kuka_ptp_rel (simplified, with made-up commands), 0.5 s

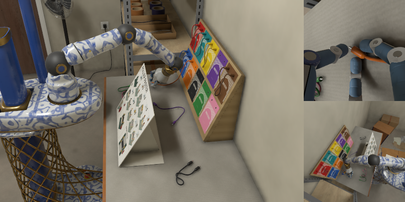R joints -20 71 -10 64 50 74 41, 522 284 17, -41 53 -74, 45 -59 -67, 19, tips 0 -19 147, 22 4 147, -8 8 145. Torso joints 584. Base. Camera 323 -1252 963, 10 81 -57, 99 -13 -1

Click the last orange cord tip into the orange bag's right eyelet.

PTP_REL {A1 0.00, A2 0.10, A3 0.01, A4 -0.10, A5 0.00, A6 0.00, A7 0.03}
GRIP(28.9)
SET_index({index_x -7.2, index_y -4.2, index_z 0.8})
SET_middle({middle_x -4.5, middle_y 9.6, middle_z 1.8})
